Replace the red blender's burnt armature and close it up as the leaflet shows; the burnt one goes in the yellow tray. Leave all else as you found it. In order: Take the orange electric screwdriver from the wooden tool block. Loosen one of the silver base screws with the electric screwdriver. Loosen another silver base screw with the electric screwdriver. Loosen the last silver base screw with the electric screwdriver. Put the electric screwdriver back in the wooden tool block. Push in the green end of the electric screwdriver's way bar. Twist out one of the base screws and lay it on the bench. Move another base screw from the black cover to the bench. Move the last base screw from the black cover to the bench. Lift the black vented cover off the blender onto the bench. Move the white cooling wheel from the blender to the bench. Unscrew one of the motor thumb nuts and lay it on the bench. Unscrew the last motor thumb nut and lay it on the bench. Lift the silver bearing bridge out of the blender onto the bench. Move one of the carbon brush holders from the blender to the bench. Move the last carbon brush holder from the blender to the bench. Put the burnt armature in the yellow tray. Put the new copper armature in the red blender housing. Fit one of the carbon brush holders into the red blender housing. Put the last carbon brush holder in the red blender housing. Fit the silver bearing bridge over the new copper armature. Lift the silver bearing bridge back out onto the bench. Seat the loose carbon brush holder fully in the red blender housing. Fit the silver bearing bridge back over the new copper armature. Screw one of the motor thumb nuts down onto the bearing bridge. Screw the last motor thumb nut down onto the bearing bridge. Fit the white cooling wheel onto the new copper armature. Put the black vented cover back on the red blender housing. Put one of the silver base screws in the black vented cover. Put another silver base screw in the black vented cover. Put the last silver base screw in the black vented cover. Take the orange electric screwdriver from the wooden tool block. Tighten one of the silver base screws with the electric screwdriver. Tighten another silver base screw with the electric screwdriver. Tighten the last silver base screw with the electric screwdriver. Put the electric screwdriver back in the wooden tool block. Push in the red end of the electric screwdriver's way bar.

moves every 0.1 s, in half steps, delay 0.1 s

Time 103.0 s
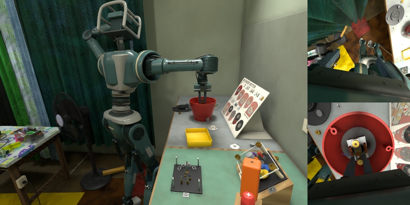C518 R578607548499600500598501479022e567534476 L446512622499600500568501427110e375480624

R496500454
R487500466
R485500491
R490500525
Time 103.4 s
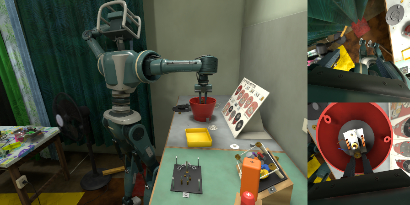C518 R577607542499600501598501479022e565534471 L446512622499600500568501427110e375480624

R504500546
R511500538
R513500513
R508500476
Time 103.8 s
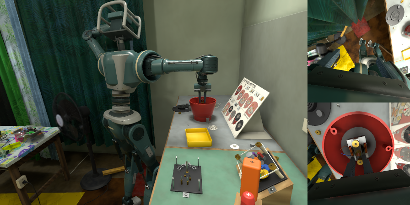C518 R578607548499600500598501479022e567534476 L446512622499600500568501427110e375480624

R496500454
R487500466
R483500492
R490500525
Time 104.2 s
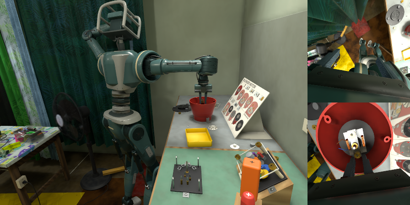C518 R577607542499600500598501479022e565534470 L446512622499600500568501427110e375480624

R505500544
R511500538
R515500512
R508500476
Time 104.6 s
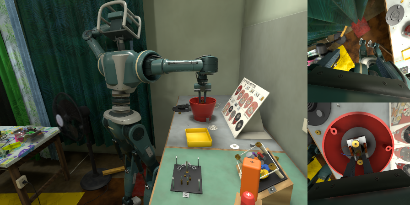C518 R578607548499600500598501479022e567534476 L446512622499600500568501427110e375480624

R496500454
R486500464
R483500489e499492491
R490500525
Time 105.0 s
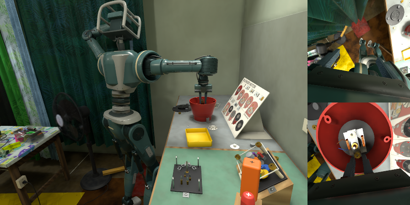C518 R577607542499600501598501479022e565535470 L446512622499600500568501427110e375480624

R504500546
R504500528
R502500496
R501500483
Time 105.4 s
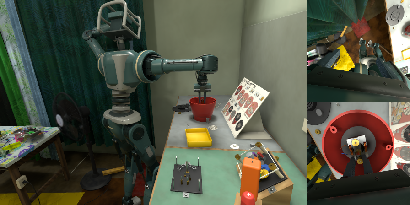C518 R578607547499600500598501479022e567533476 L446512622499600500568501427110e375479624

hold
hold
hold
hold
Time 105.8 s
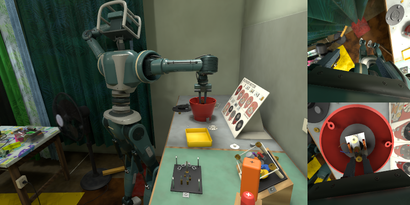C518 R578607545499600500598501479022e566534474 L446512622499600500568501427110e375480624

hold
R492500488
R487500484
R494500506
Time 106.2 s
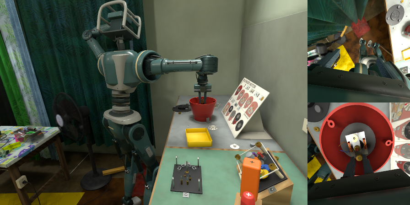C518 R577607544499600500598501479022e566534473 L446512622499600500568501427110e375480624

R502500535
R510500534
R513500513
R509500477
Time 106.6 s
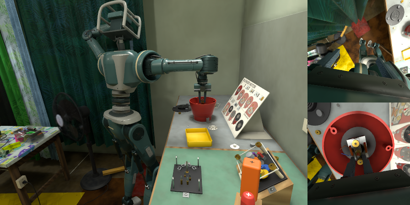C518 R578607548499600500598501479022e567534476 L446512622499600500568501427110e375479624

R497500456
R487500466
R483500489
R490500525
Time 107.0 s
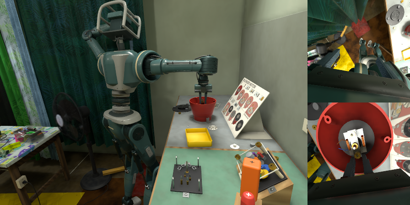C518 R577607542499600501598501479022e565534471 L446512622499600500568501427110e375480624

R504500546
R511500538
R515500512
R508500476
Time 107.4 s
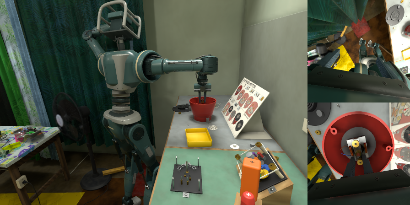C518 R578607548499600500598501479022e567534476 L446512622499600500568501427110e375480624

R496500454
R486500464
R483500489
R492500527
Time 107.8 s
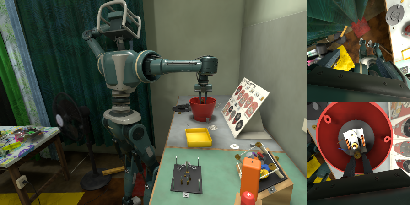C518 R577607542499600501598501479022e565534470 L446512622499600500568501427110e375480624

R505500547e519494547
R511500538
R514500510
R508500476
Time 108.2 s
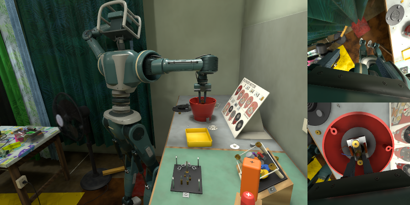C518 R578607548499600500598501479022e567534476 L446512622499600500568501427110e375479624

R495500456
R487500466
R483500492
R492500527
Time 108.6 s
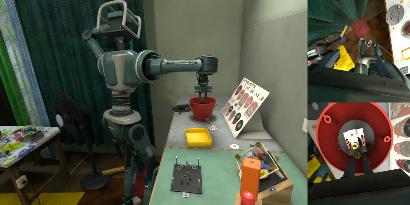C518 R577607542499600500598501479022e565534471 L446512622499600500568501427110e375479624

R505500544
R513500537
R515500512
R506500477
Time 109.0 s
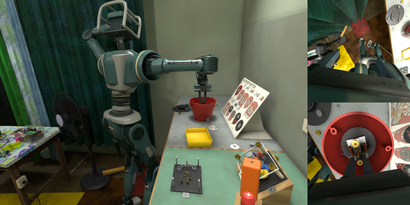C518 R579607548499600500598501479022e567534476 L446512622499600500568501427110e375479624

R495500456
R486500464
R483500489
R490500525
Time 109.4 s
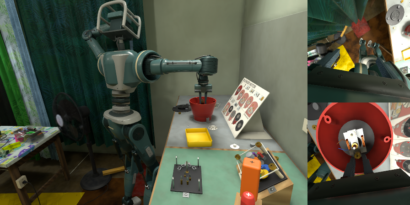C518 R577607542499600501598501479022e565534471 L446512622499600500568501427110e375479624

R504500546
R511500538
R515500512
R508500476
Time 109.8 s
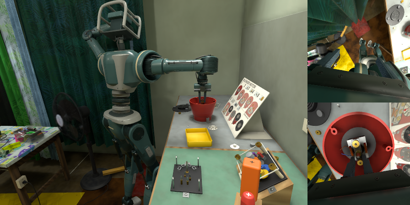C518 R579607548499600500598501479022e567534476 L446512622499600500568501427110e375479624

R496500454
R486500464
R483500492e497494492
R492500527e511494524
